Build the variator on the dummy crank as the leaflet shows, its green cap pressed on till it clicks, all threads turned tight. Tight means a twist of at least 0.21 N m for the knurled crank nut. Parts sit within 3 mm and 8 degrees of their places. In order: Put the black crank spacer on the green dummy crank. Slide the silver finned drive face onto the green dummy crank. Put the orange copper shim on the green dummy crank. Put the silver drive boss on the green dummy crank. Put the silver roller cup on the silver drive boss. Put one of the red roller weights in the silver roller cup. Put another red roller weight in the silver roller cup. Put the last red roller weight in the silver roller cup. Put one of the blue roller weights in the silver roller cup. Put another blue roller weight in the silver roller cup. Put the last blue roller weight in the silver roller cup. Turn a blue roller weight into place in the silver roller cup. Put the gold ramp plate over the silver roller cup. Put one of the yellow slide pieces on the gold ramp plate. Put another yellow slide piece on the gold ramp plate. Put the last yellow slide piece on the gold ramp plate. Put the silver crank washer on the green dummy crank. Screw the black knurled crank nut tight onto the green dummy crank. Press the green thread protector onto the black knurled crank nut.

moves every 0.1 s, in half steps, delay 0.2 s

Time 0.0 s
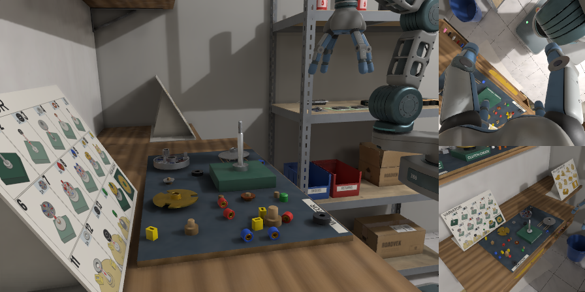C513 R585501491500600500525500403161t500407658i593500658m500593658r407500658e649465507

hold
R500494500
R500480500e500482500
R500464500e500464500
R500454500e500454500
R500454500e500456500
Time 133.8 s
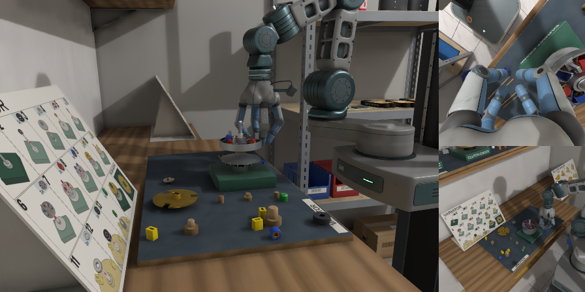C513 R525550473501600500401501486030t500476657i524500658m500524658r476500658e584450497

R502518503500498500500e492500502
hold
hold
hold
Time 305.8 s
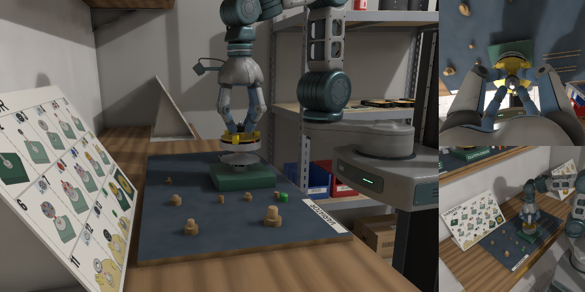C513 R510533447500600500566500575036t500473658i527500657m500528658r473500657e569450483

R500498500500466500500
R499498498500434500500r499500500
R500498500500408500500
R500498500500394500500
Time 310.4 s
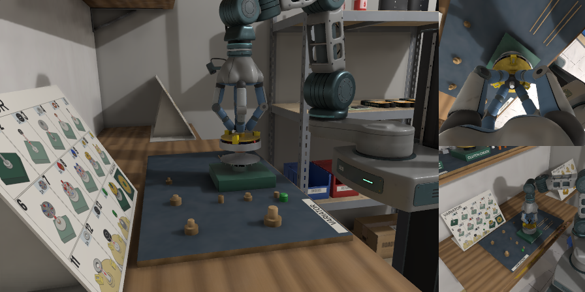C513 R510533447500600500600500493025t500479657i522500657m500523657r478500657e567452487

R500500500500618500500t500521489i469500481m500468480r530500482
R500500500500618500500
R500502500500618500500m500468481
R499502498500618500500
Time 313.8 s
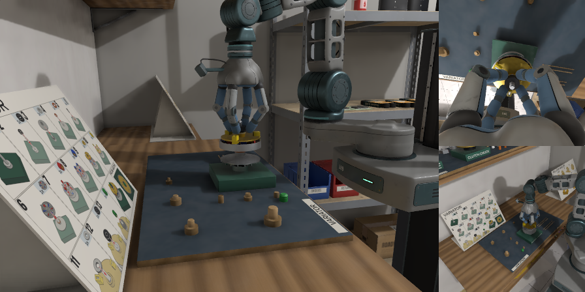C513 R510534447500600500541500591031t500475657i525500657m500526657r475500657e569450484

R500498500m500501500
R500484500t500498501r499500501
R501468497500498500500m500501500
R512454481500486500500i501500500
R526450460500470500500r499500500
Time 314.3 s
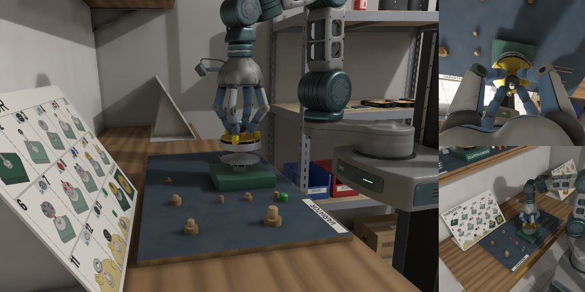C513 R510532447500600500541500591037t500472657i528500657m500528657r473500657e569450484

R538468442500452500500
R542494432502438499500
R541516438502432499500
R534528446499432498500
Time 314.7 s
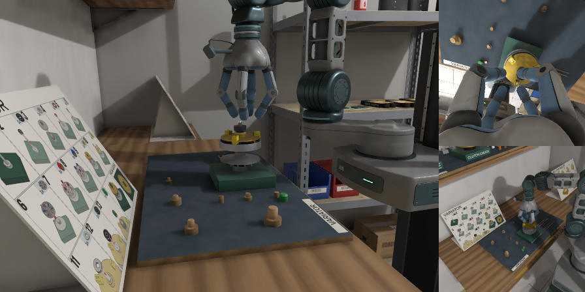C513 R514524439499600500521501598038t500471658i528500657m500528657r472500657e571450484

R530536455499432498500
R526544460499432498500
R520550466500432500500
R518554471500430500500
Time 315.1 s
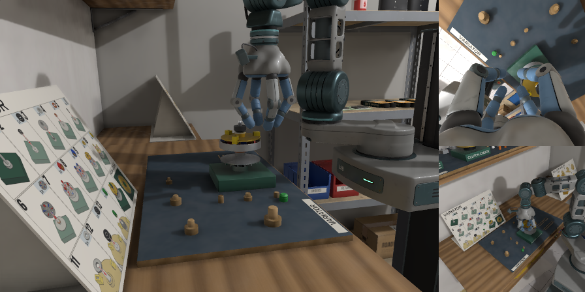C513 R522529427500600500471500596038t500471658i528500657m500528657r471500657e569450480

R519558473498430501500
R519560473497432499500
R518564471499436498500
R518566471500442500500
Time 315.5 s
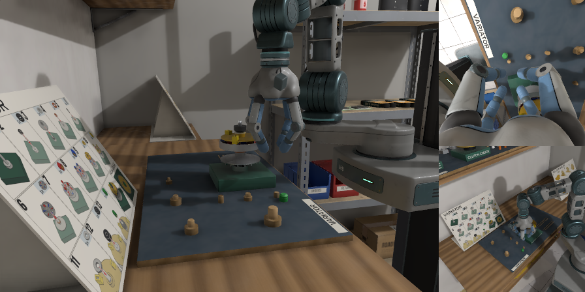C513 R526540421500600501428499569038t500471658i528500657m500528657r471500657e566450475

R514558476498454501500
R512544484498470501500
R505530493500486500500
R502518496
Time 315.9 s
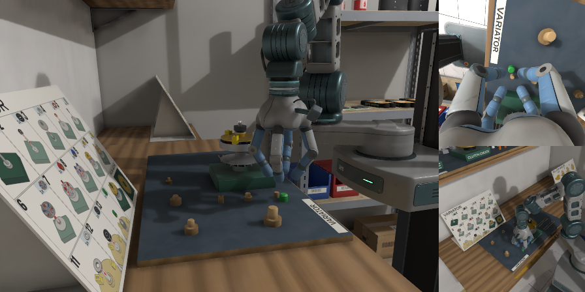C513 R530554415500600500405500533038t500471658i529500657m500528657r471500657e562451467

hold
hold
hold
hold
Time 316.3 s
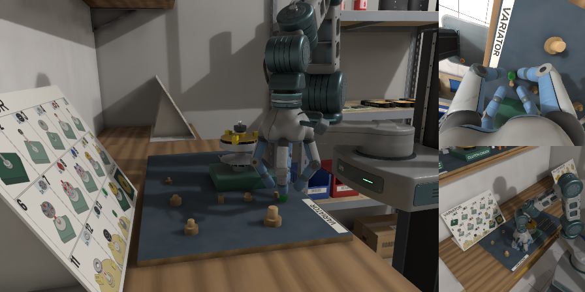C513 R531558413500600501404500527038t500471658i529500657m500528657r471500657e561452464

hold
R498514501t500503499i497500499m500497499r503500499
R498528501t500509496i487500495m500486495r513500495
R500530500t500503499i496500499m500495499r505500499
R500524500t500509496i486500494m500486494r514500494
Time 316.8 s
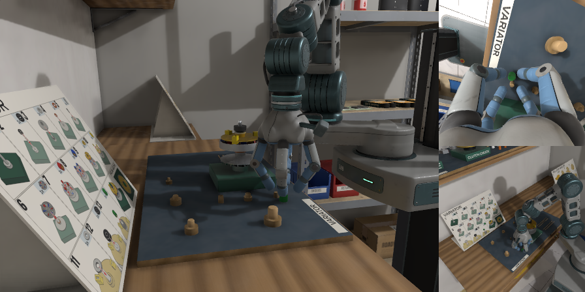C513 R531560414500600501404500527036t500473657i527500657m500527657r472500657e560452464

R501514502t500499501i500500501m500500501r500500501
Rt500507497i489500495m500489495r511500495
Rt500496502i504500502m500504502r496500502
Rt500503499i495500498m500494498r506500498
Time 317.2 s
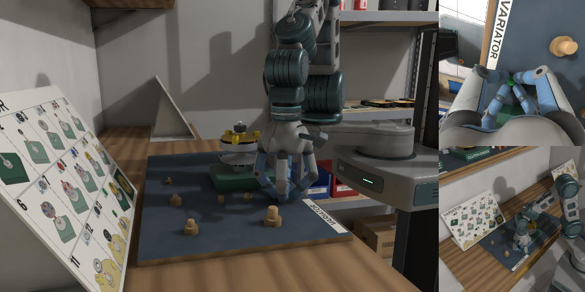C513 R531565414500600500404500527019t500479655i518500654m500517654r482500654e559453461

Rt500501500m500497499r504500499
Rt500499500i500500501m500500501r500500501
Rt500499501r499500501
hold
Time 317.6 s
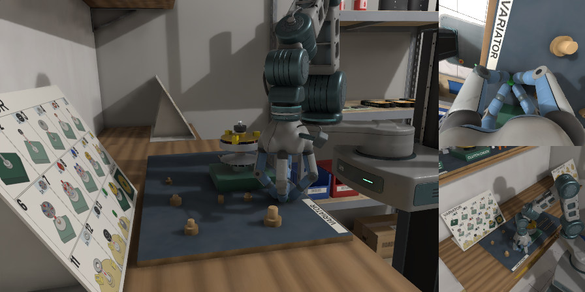C513 R531565414500600500404500527015t500480655i516500653m500515653r484500654e559453461

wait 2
R500498500
R500482500
R497462502498498501500
R488438519498490501500
R477418536500482500500
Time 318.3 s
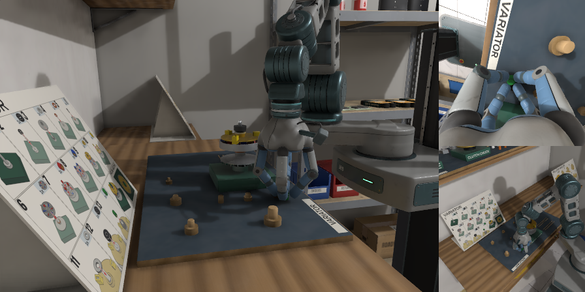C513 R531562414500600500404500527018t500479656i518500655m500516655r483500655e559453462

R467408551502474499500
R461406561502466499500
R457406566502462499500
R456408569502460499500
